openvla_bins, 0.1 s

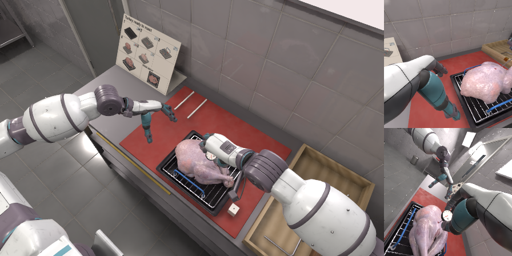R 69 91 805, -12 27 96, -64 -76 13, 30, tips 22 31 153, 30 84 155, 6 80 154. L -125 2 958, 33 74 59, -65 63 -43, 118, tips 21 11 152, 30 -127 154, 6 -128 154. Base. Camera 986, 1 -56 -83

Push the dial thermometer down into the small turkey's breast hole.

128 128 129 128 128 128 34 128 128 128 128 128 128 128 128 128 128 128 128 128 128 128 254 128 128 128 128 128 128 128 128 128 128 128 128
